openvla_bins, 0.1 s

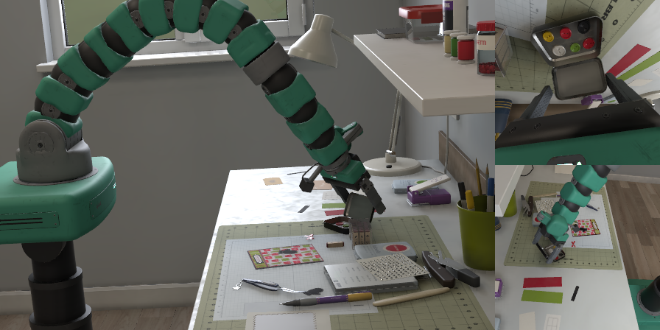R 259 85 1851, 52 71 48, -55 -15 82, 101. Camera 572, -7 -97 -23

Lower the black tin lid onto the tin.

128 127 128 124 127 135 234
